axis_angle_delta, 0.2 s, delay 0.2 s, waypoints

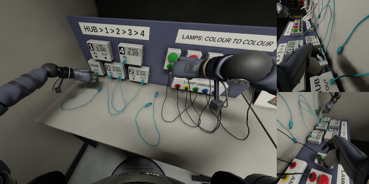R 471 -180 1059, 72 -19 -67, 26 97 0, 17, tips 15 24 124, 15 70 126, 6 43 74, -10 40 66, -22 39 60. L 621 302 906, 71 -22 -67, 29 96 0, 18, tips 15 -24 124, 15 -70 126, 7 -44 73, -10 -41 64, -21 -39 59. Base. Head 0 48. Camera 129 0 1321, 67 0 -74, 0 -100 0

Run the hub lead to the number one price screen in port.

right position: 0.0 0.0 0.0; gripper: 1.7; thumb: 0.0 0.0 0.0; index: 0.0 0.0 0.0; middle: 0.0 0.0 0.0; ring: 0.0 0.0 -0.1; little: 0.0 0.0 -0.1
left position: -4.9 -0.9 -3.4; rotation: 0.05 -0.05 -1.00 1.8; gripper: 1.8; thumb: 0.0 0.0 0.0; index: 0.0 0.0 0.0; middle: 0.0 0.0 0.2; ring: 0.0 0.0 0.1; little: 0.0 0.0 0.0
base: 0.0 0.0 0.0
